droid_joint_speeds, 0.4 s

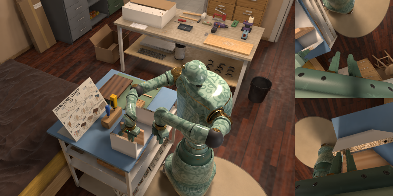R joints 88 12 -76 78 120 -124 -108, 534 -37 202, 1 0 -100, 58 -82 1, 13. L joints 138 36 -112 110 -92 100 -146, 432 154 354, 3 1 -100, 2 100 1, 22. Torso joints 303. Base. Camera 899 945 1562, -32 -65 -69, -90 44 0

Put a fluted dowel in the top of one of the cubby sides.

[0.05, 0.00, 0.00, 0.00, 0.07, -0.03, 0.03, 0.88, 0.00, 0.00, 0.00, 0.00, 0.00, 0.00, 0.00, 0.80, 0.000, 0.000, 0.000, 0.000]
